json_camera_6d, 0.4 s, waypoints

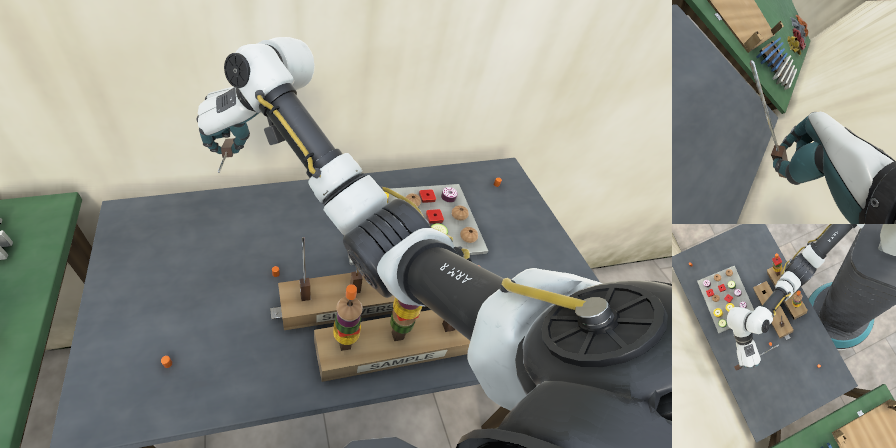R -200 -139 796, -11 37 92, -99 7 -15, 3, tips 15 34 124, 15 61 125, 7 45 63, -10 43 56, -22 42 51. Base. Camera 791, 4 -65 -76
{"arm": {"position": [-0.200, -0.139, 0.796], "rotation": [0.120, 0.926, -0.359, -0.986, 0.070, -0.149], "gripper": 0.003, "thumb": [0.015, 0.034, 0.124], "index": [0.015, 0.061, 0.125], "middle": [0.007, 0.045, 0.063], "ring": [-0.010, 0.043, 0.056], "little": [-0.022, 0.042, 0.051]}, "base": [0.000, 0.000, 0.000]}

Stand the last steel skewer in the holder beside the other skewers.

{"arm": {"position": [-0.201, -0.139, 0.796], "rotation": [0.121, 0.925, -0.359, -0.986, 0.071, -0.148], "gripper": 0.000, "thumb": [0.018, 0.064, 0.111], "index": [0.022, 0.031, 0.111], "middle": [0.007, 0.045, 0.063], "ring": [-0.011, 0.043, 0.055], "little": [-0.022, 0.042, 0.051]}, "base": [-0.044, -0.070, 0.039]}
